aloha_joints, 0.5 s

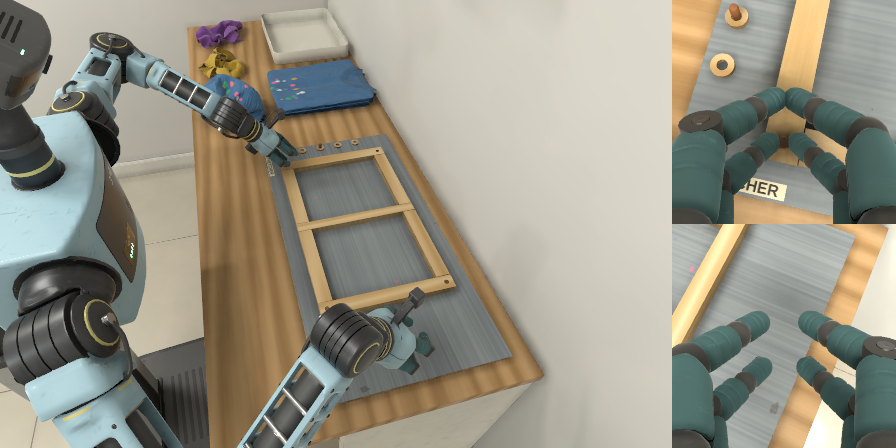R joints 17 49 1 120 -123 86 -83, 522 -300 158, 59 21 -78, 33 -94 -1, 18, tips 19 -17 131, 19 17 131, -19 17 131, -19 -17 131. L joints 98 86 -119 128 -140 53 -21, 484 342 61, 63 8 -78, 13 -99 1, 0, tips 19 7 130, 19 -6 130, -19 -11 132, -19 11 132. Torso joints 622. Base. Camera 300 -558 798, 23 63 -75, 94 -33 1
[1.717, 1.498, -2.071, 2.239, -2.447, 0.931, -0.364, 0.00, 0.019, 0.007, 0.130, 0.019, -0.006, 0.130, -0.019, -0.011, 0.132, -0.019, 0.011, 0.132, 0.294, 0.853, 0.010, 2.100, -2.154, 1.504, -1.456, 0.16, 0.019, -0.017, 0.131, 0.019, 0.017, 0.131, -0.019, 0.017, 0.131, -0.019, -0.017, 0.131, 0.622, 0.000, 0.000, 0.000]

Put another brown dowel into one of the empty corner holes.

[1.701, 1.490, -2.079, 2.229, -2.472, 0.915, -0.345, 0.04, 0.019, 0.014, 0.131, 0.019, -0.013, 0.131, -0.019, -0.012, 0.131, -0.019, 0.012, 0.131, 0.294, 0.853, 0.010, 2.100, -2.154, 1.504, -1.456, 0.16, 0.019, -0.017, 0.131, 0.019, 0.017, 0.131, -0.019, 0.017, 0.132, -0.019, -0.017, 0.131, 0.622, 0.000, 0.000, 0.000]
